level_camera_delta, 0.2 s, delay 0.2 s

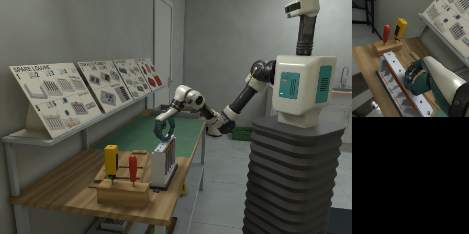R -40 382 1187, 4 99 -13, -95 0 -31, 16, tips 16 30 124, 27 60 125, 3 63 125, -10 41 59, -21 40 54. Base. Camera 580, 1 23 97, 100 -2 0

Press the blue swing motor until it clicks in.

R501512501500500500485t503536483i493482492m502482491r500501498l500501498 B500500500
